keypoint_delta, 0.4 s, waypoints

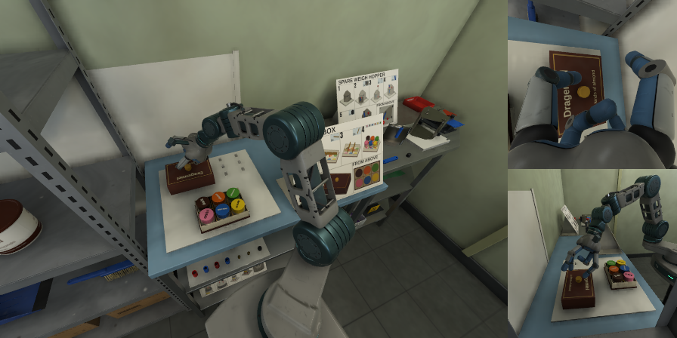R -265 549 592, -60 77 24, 37 0 93, 59, tips 0 -39 158, 83 0 158, 0 39 158, 24 0 98. Base. Camera 673, 0 71 70, 100 -1 0

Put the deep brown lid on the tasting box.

R501540499501499505498499496t500500500i499500500m500500500r500500501 B500500500
